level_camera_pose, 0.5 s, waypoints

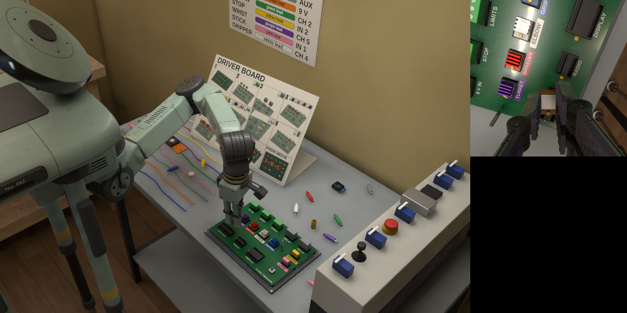R -2 910 850, 0 100 0, -50 0 -86, 14. Base. Camera 995, 0 63 77, 100 0 0
R500727463500600500450500414014 B500500500

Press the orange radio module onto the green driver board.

R504733452500600500426500433000
